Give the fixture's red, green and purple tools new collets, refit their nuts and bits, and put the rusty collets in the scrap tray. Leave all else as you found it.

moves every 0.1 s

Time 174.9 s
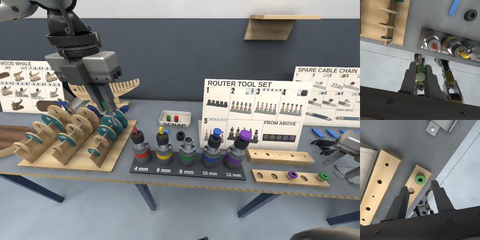C542 R624601296500600500563500423042e623550224 L452552314500600500600500494015e395510271

R499522499e499504500
R499523499
R500519500
R500514500
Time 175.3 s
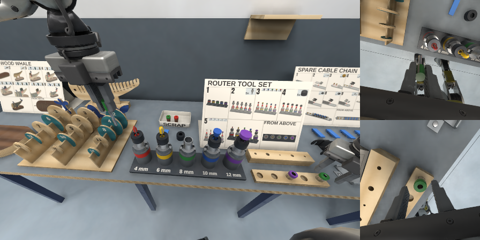C542 R624609296500600500563500423042e623551224 L452552314500600500600500494015e395510271

R500507500
hold
hold
R500500500500500500460
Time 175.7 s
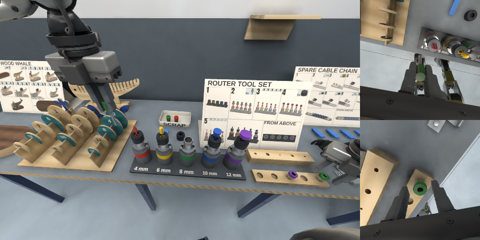C542 R624612296500600500563500423042e623551224 L452552314500600500600500494015e395510271

R500500500500500500460
R500500500500500500470
hold
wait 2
R500486500
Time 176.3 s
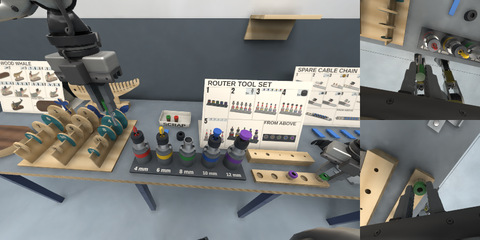C542 R624612296500600500563500423023e623550224 L452552314500600500600500494015e395510271

R500470500e500500500
R497455500e501498503
R492448501e503491505
R484447502e505479508
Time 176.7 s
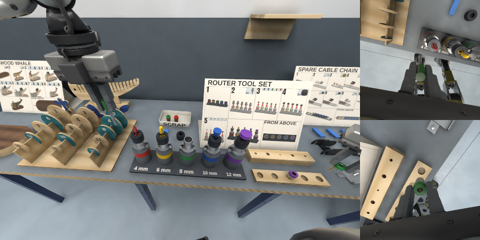C542 R622591297500600501563501422023e623548225 L452551314500600500600500494015e395510271

R475450504e506473510
R464458506e506473514
R456467508e505476520
R450476509e504482526 Le499496499
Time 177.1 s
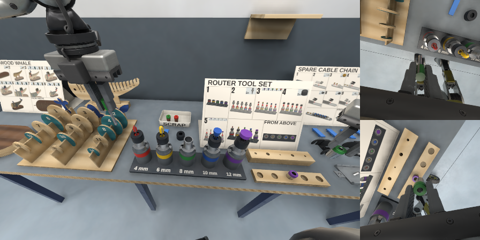C542 R606575299501600500563500422023e625538231 L452552314500600500600500494015e396511271

R446483509
R444487508
R445486509
R445487509
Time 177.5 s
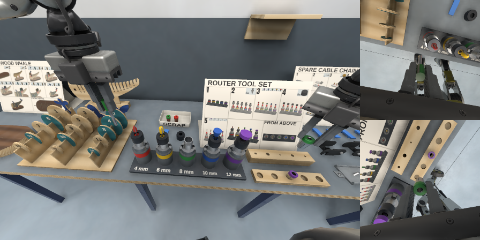C542 R586569303501600500563500422023e626535247 L452552314500600500600500494015e396510271

R445487509
R444487509500500501500
R445487509
R445487509e472492560
